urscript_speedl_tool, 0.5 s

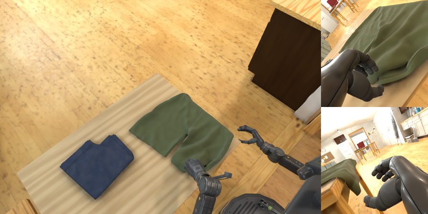R 467 1262 597, -95 26 17, 8 -32 94, 49, tips 15 15 124, 21 79 125, 4 79 125, -12 79 121, -28 81 109. L 166 1140 345, -3 100 9, 33 10 -94, 34, tips 15 -23 124, 21 -71 125, 4 -72 126, -13 -71 121, -28 -74 109. Base. Camera 1965, 0 85 53, 100 1 0

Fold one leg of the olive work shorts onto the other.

speedl(in_tool([-0.029, 0.011, 0.059, 0.09, 0.03, -0.02]), a=5) # right
rq_move(138) # right
set_thumb([0.001, 0.000, 0.000]) # right
set_index([0.000, -0.003, 0.001]) # right
set_middle([0.000, -0.004, 0.001]) # right
set_ring([0.000, 0.000, 0.000]) # right
set_little([0.000, 0.000, 0.000]) # right
speedl(in_tool([0.005, -0.003, 0.007, -0.01, 0.01, 0.15]), a=5) # left
rq_move(208) # left
set_thumb([0.001, -0.012, -0.002]) # left
set_index([0.000, 0.008, -0.001]) # left
set_middle([0.000, 0.006, -0.001]) # left
set_ring([0.000, 0.004, 0.000]) # left
set_little([0.000, 0.004, 0.000]) # left
set_base([0.000, 0.000, 0.000])
